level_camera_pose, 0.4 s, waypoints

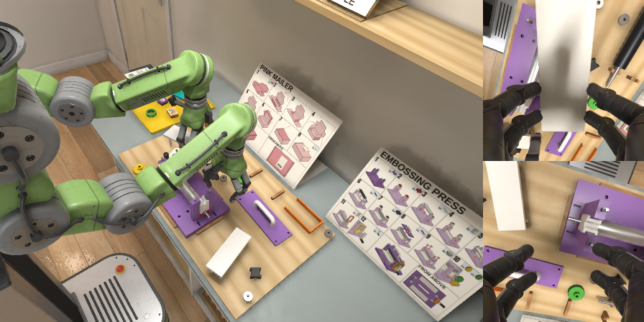R 16 716 536, -7 100 -3, -82 -4 57, 66, tips 18 -41 146, 18 41 146, -18 41 146, -18 -41 146. L -74 669 666, 1 100 1, 50 -1 86, 49, tips 19 33 146, 18 -33 146, -18 -32 146, -18 33 146. Base. Camera 895, 7 74 67, 100 -9 0
R504679384493600497418496557066t500500500i500500500m500500500r500500500 L481667417501600501550499586049t500500500i500500500m500500500r500500500 B500500500

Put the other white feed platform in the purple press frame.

R513688363499600500417499556066t500501500 L488672403500600499577500564034t500484496i500522494m500523493r500477494
